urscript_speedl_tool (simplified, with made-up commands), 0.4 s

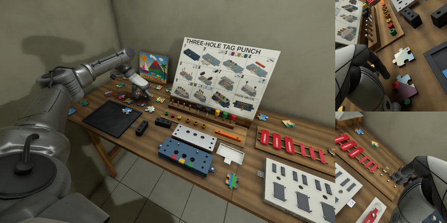R 576 335 93, 0 100 0, 34 0 94, 104, tips 9 -10 133, 25 112 135, 7 113 135, -11 113 131. L -146 521 683, 0 100 0, -94 0 33, 31, tips 14 -18 122, 17 -83 124, 7 -47 80, -11 -44 71. Base. Head 28 42. Camera 1384, 0 67 74, 100 0 0

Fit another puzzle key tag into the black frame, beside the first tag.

right: speedl(in_tool([0.000, 0.000, 0.000, 0.00, 0.00, 0.00]), a=5)
right: rq_move(0)
right: set_thumb([0.000, 0.000, 0.000])
right: set_index([0.000, 0.000, 0.000])
right: set_middle([0.000, 0.000, 0.000])
right: set_ring([0.000, 0.000, 0.000])
left: speedl(in_tool([0.004, -0.005, 0.031, 0.00, 0.01, 0.01]), a=5)
left: rq_move(180)
left: set_thumb([0.000, 0.000, 0.000])
left: set_index([0.000, 0.000, 0.000])
left: set_middle([0.000, 0.000, 0.000])
left: set_ring([0.000, 0.000, 0.000])
set_base([0.000, 0.000, 0.000])
set_head([0.00, 0.00])
